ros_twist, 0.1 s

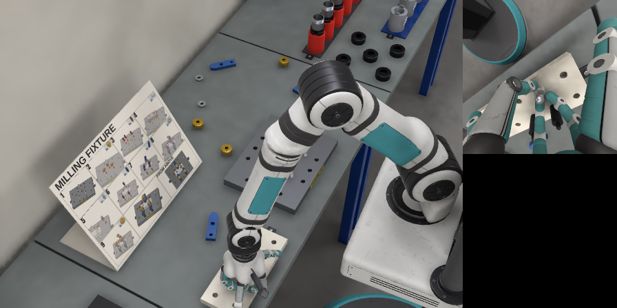R 385 236 36, 0 1 -100, 100 -5 0, 22, tips 0 -18 147, 113 -37 129, 11 16 147, -11 15 147, -113 -37 129. Base. Camera 25 975 1497, 30 -58 -76, -90 -44 -2

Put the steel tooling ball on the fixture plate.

twist: {linear: {x: 0.000, y: 0.000, z: 0.000}, angular: {x: 0.00, y: 0.00, z: 0.00}}
gripper: {position: 0.002}
thumb: {thumb_x: 0.000, thumb_y: 0.010, thumb_z: 0.001}
index: {index_x: 0.000, index_y: 0.000, index_z: 0.000}
middle: {middle_x: -0.007, middle_y: -0.010, middle_z: 0.000}
ring: {ring_x: 0.000, ring_y: 0.000, ring_z: 0.000}
little: {little_x: 0.000, little_y: 0.000, little_z: 0.000}
cmd_vel: {linear: {x: 0.000, y: 0.000}, angular: {z: 0.00}}
